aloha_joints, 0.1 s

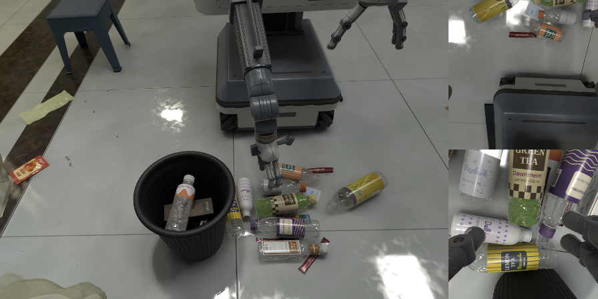R joints -8 63 172 5 -54 -13, 613 -75 173, 16 9 -98, 93 31 18, 68, tips 0 -44 146, 12 42 146, -12 42 146. L joints -4 104 66 0 -104 94, 520 134 555, 0 0 -100, 0 -100 0, 126, tips 0 75 145, 12 -74 147, -12 -74 147. Torso joints 169. Camera 1157 -175 919, -66 -3 -75, 0 100 -5
[-0.078, 1.822, 0.066, -0.001, -1.823, 1.648, 1.00, 0.000, 0.075, 0.145, 0.012, -0.074, 0.147, -0.012, -0.074, 0.147, -0.139, 1.107, 0.172, 0.079, -0.937, -0.223, 0.54, 0.000, -0.044, 0.146, 0.012, 0.042, 0.146, -0.012, 0.042, 0.146, 0.169]

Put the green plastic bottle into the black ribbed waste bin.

[-0.078, 1.822, 0.066, 0.000, -1.823, 1.648, 1.00, 0.000, 0.075, 0.145, 0.012, -0.074, 0.147, -0.012, -0.074, 0.147, -0.188, 1.059, 0.194, 0.072, -0.862, -0.069, 0.54, 0.000, -0.043, 0.145, 0.012, 0.042, 0.146, -0.012, 0.042, 0.146, 0.169]
